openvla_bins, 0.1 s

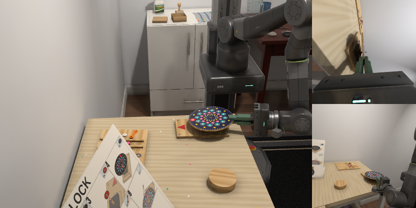R 270 54 1130, -95 -2 30, -13 -87 -48, 4. Camera 686, -3 -86 -51

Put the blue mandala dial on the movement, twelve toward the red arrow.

128 129 128 128 128 128 2
